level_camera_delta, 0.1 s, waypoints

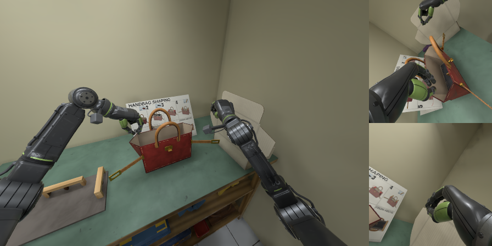R 146 266 548, -8 56 82, -6 -83 56, 0, tips 16 47 120, 23 54 124, 6 52 122, -10 40 63, -21 39 57. L -220 319 450, 3 99 16, -85 11 -52, 5, tips 15 -38 123, 24 -57 125, 7 -58 125, -10 -40 66, -22 -39 59. Base. Camera 1371, 0 52 85, 100 0 0

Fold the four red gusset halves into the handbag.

R480520510481500498504t499490504i501502501m500505503r500500502l500500502 L480500490508490487502t499502501i500500500m500500500r500500500l500500500 B500500500
